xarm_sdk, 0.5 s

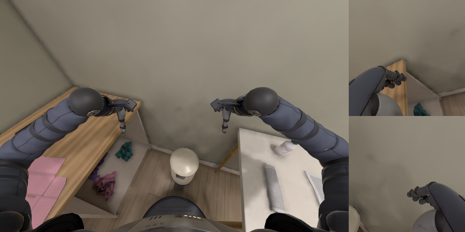R 456 -204 980, 0 0 -100, 100 0 0, 96, tips 15 -12 123, 21 106 124, 4 106 125, -13 107 122, -28 104 102. L 456 206 980, 0 0 -100, -100 0 0, 96, tips 15 12 123, 21 -106 124, 4 -106 125, -12 -107 122, -28 -104 102. Base. Head 0 49. Camera 129 0 1374, 66 0 -75, 0 -100 0
right.set_servo_cartesian([456.1, -204.0, 980.3, -179.9, 0.0, 90.1])
right.set_gripper_position(850)
right.move_thumb(15.0, -12.1, 123.0)
right.move_index(21.1, 105.7, 124.2)
right.move_middle(4.0, 106.4, 125.3)
right.move_ring(-12.5, 106.8, 121.6)
right.move_little(-28.2, 104.4, 102.2)
left.set_servo_cartesian([456.3, 206.3, 979.9, 180.0, 0.0, -90.0])
left.set_gripper_position(850)
left.move_thumb(15.1, 12.0, 123.1)
left.move_index(21.1, -105.7, 124.2)
left.move_middle(4.0, -106.2, 125.3)
left.move_ring(-12.5, -106.9, 121.5)
left.move_little(-28.1, -104.4, 102.2)
base.move(0.0, 0.0, 0.0)
head.move(-0.1, 48.6)

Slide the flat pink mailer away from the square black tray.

right.set_servo_cartesian([455.8, -203.0, 980.4, -180.0, 0.0, 90.1])
right.move_thumb(14.9, -12.0, 123.1)
right.move_index(21.1, 105.6, 124.2)
right.move_middle(3.9, 106.3, 125.3)
right.move_ring(-12.6, 106.7, 121.6)
right.move_little(-28.2, 104.3, 102.2)
left.set_servo_cartesian([455.5, 207.2, 980.0, 180.0, 0.0, -89.5])
base.move(0.0, 0.0, 15.5)
